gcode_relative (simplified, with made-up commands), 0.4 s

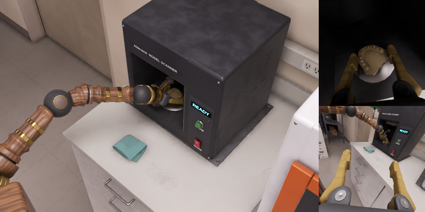R 394 -144 199, 28 96 -6, 96 -28 -4, 100. L 770 408 111, 76 22 -61, 28 -96 0, 75. Camera 272 -547 1334, 26 58 -77, 90 -44 -2

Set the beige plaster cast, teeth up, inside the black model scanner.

T1 G91 G1 X0.1 Y0.0 Z0.0
T2 G91 G1 X0.8 Y0.5 Z-6.1 A0.0 B0.0 C0.0 S65.9
